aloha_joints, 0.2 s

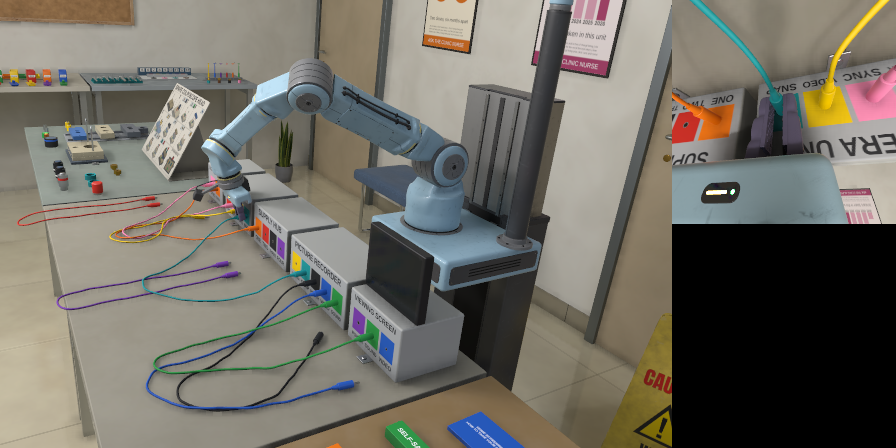R joints 3 59 -44 93 16 66 104, 498 -280 58, -25 0 -97, 0 -100 0, 11. Torso joints 559. Base. Camera 1020 1116 630, -47 -80 -37, -87 49 7
[0.060, 1.032, -0.760, 1.622, 0.287, 1.154, 1.812, 0.16, 0.559, 0.000, 0.000, 0.000]

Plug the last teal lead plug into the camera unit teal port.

[0.062, 1.038, -0.759, 1.611, 0.282, 1.166, 1.815, 0.01, 0.559, 0.000, 0.000, 0.000]
